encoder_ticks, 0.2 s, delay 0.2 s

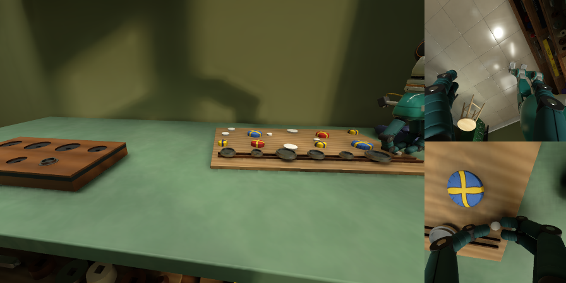R joints 85 131 -117 97 121 -45 84, 177 -677 14, 0 0 -100, -48 -88 0, 16, tips 0 -17 129, 12 16 131, -12 16 131. L joints -43 96 101 119 -61 115 -48, 272 425 312, -1 1 -100, 12 -99 -1, 126, tips 0 75 145, 12 -74 147, -12 -74 147. Torso joints 410. Base. Head -40 21. Camera 171 -60 198, 71 -60 -36, -64 -77 0
3011,3542,718,3147,3424,1541,3000,16,0,-17,129,12,16,131,-12,16,131,1561,3138,3196,3400,1359,3359,1503,126,0,75,145,12,-74,147,-12,-74,147,410,0,0,2048,1593,2288

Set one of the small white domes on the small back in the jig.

3011,3535,710,3145,3426,1551,2999,2,0,-12,129,12,9,131,-12,6,131,1561,3138,3196,3401,1359,3359,1503,126,0,75,145,12,-74,147,-12,-74,147,410,0,0,2048,1593,2288
